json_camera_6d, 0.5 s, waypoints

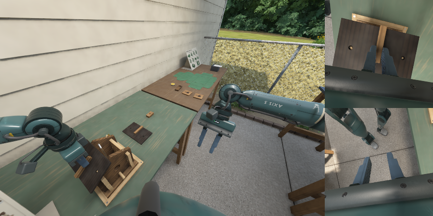R 165 146 411, -29 93 21, -81 -36 46, 34. L -293 199 400, 1 79 61, -82 -35 46, 13. Base. Head -5 38. Camera 592, 0 -79 -62
{"right": {"position": [0.165, 0.146, 0.411], "rotation": [-0.507, 0.033, -0.861, -0.810, -0.359, 0.464], "gripper": 0.034}, "left": {"position": [-0.293, 0.199, 0.400], "rotation": [-0.577, 0.505, -0.642, -0.817, -0.349, 0.459], "gripper": 0.013}, "base": [0.000, 0.000, 0.000], "head": [-0.088, 0.664]}

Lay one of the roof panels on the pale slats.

{"right": {"position": [0.165, 0.146, 0.411], "rotation": [-0.507, 0.033, -0.861, -0.810, -0.359, 0.464], "gripper": 0.034}, "left": {"position": [-0.290, 0.202, 0.406], "rotation": [-0.577, 0.504, -0.642, -0.817, -0.349, 0.459], "gripper": 0.000}, "base": [0.000, 0.000, 0.000], "head": [-0.088, 0.664]}
